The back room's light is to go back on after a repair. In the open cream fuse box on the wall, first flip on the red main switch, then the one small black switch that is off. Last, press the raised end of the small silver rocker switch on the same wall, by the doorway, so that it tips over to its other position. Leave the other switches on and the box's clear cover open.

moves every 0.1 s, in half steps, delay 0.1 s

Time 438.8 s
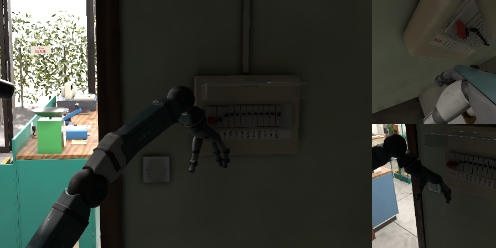C510 R519609690500600500576500565096t515488623i521606624m504606625e444606620

hold
Rt507504501i500503499m500501500
Rt537527501i501509496m500509499
Rt557557487i503525486m500522495
Rt549581466i505530479m500538483
Rt509586453i504527478m500534480
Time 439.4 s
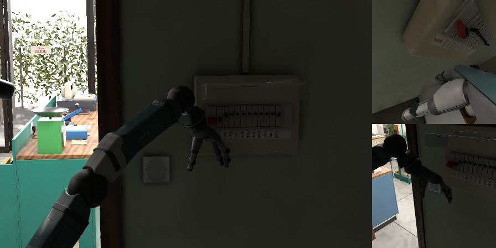C510 R519609690500600500576500565088t554514623i522616620m504617624e444606620

Rt485560465m500521484
Rt479530483i501505495m500508492
Rt488509496i499500500m500501499
Rt495494506i493477517m500479514
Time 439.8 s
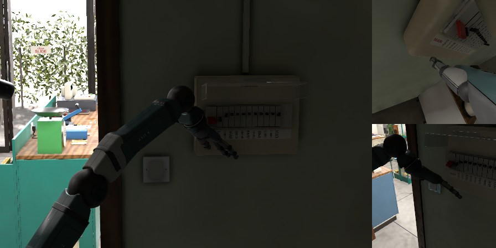C510 R519609690500600500576500565032t563599577i526639602m504652604e444606620

Rt492479511i490443526m500426519
Rt483465510i494423518m502400484
Rt471457500i498440504m502423454
Rt472464493m503468455
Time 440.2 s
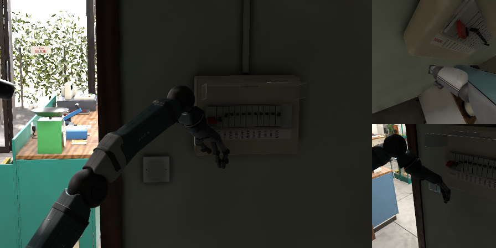C510 R519609690500600500576500565000t550582588i516584629m503575620e444606620

Rt482477494
Rt492491497i500497499
Rt497498497
R503498497506508501500t499499498
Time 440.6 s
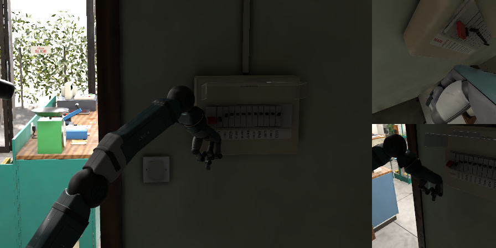C510 R519609690500600500576500565000t524545583i517550625m506544575e444606620

R506494491514518503500t499499498
R509490488523530506500
R512486491532536505500t499500499i500501500
R517486498538538503500
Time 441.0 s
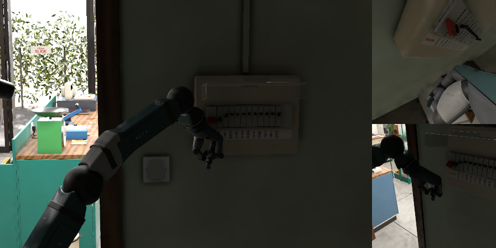C510 R520608689498600510584497555000t523544581i517547624m506544575e441603616

R519486505543538500500t499501500
R517486508548536497500i500502501
R516484510552532496500i500502501
R511484513555528492500
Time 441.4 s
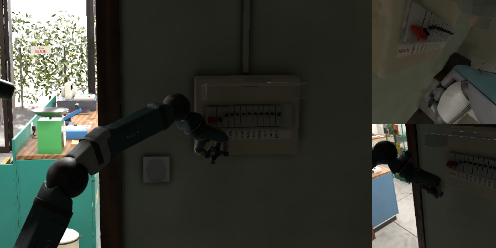C510 R524604691503592539595485528000t522544580i518546624m506544575e432596608

R511484515558524491500
R507484516560520491500
R502482517562516492500
R498482516562512490500
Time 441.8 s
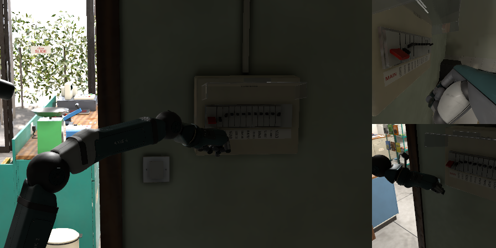C510 R526600695516568571597475502000t521544580i518548625m506544575e423591600

R497482514562508492500
R493480513561504494500
R490480514563500494500
R489478514561496496500
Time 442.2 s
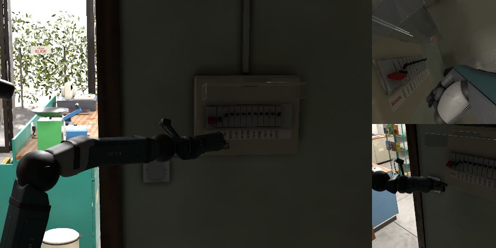C510 R526595699524531592595474484000t521544580i518548625m506544575e419590597

R489478514558494499500
R490478516549490501500
R492480519541490501500
R494478523527492500500
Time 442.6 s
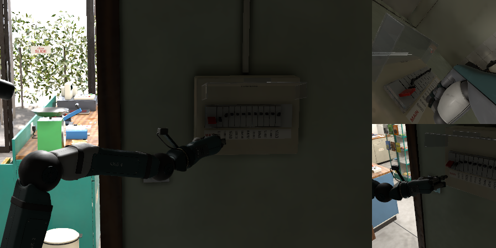C510 R523589702520491598596481479000t521544580i518548625m506544575e420591600

R500478527512494501500
R501480523
R501478513500498500500
R499476504
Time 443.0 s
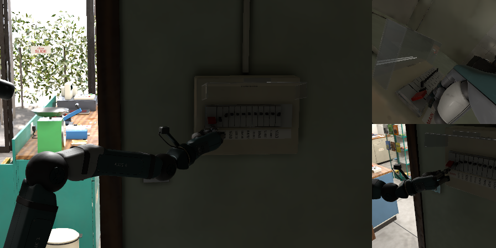C510 R523584707515480597597485481000t521544580i518548625m506544575e423592603

R500476502
R498472500i499501500
R496468499
R496470501
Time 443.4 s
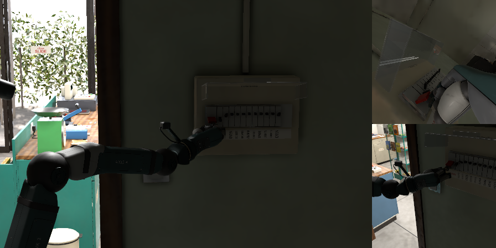C510 R523581708515480597597485482000t521544580i518545624m506544575e423592603

Ri499503501
R502502500500500500500i500502501
hold
hold
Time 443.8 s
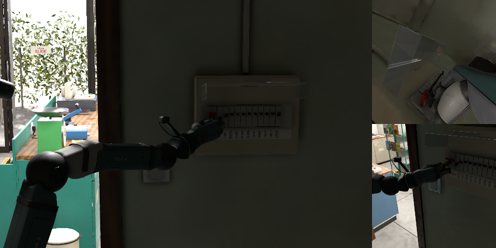C510 R523577708515479597597485482000t521544580i517548625m506544575e423592603

R502508499
R504522499
R508530502
R516530504500502500500
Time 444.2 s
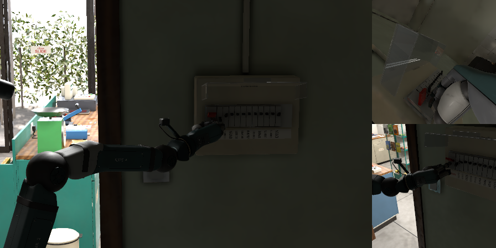C510 R523580708515479597597485482000t521544580i518548625m506544575e423592603

R523524506
R525512508
R519500507
R512488503
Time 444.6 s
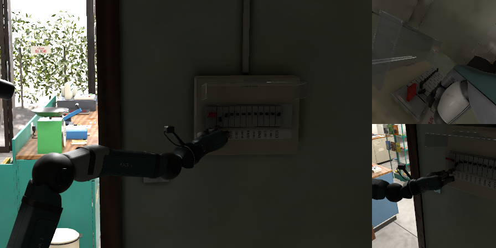C510 R527584709516479597597485481000t521544580i518548625m506544575e427593606

R506482501
R502476499
R500476498500500500500
R499474498
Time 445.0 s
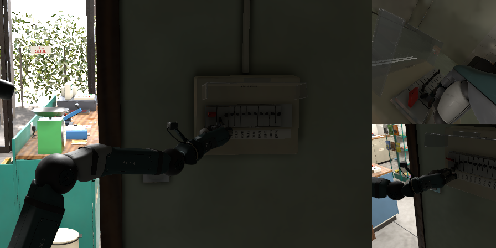C510 R529582710516480597597485480000t521544580i518548625m506544575e428594607

R497474497
hold
hold
hold
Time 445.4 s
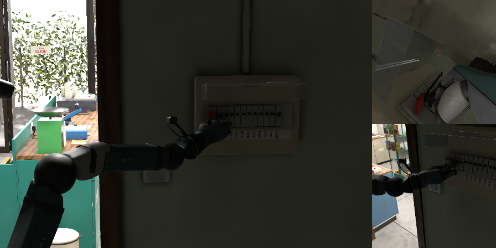C510 R528578710516479596597485480000t521544580i517548625m506544575e427594606

R500500500i499501500
R500506490500502500500
R500512475
R494522464500504500500i500499500
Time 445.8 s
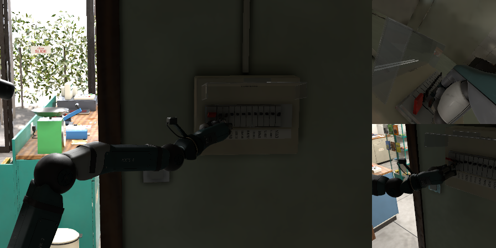C510 R528579709517479596597485480000t521544580i517548624m506544575e427594606

R487528460500504500500
R472542471i500499500
R457554484498498501500
R442564501498494501500
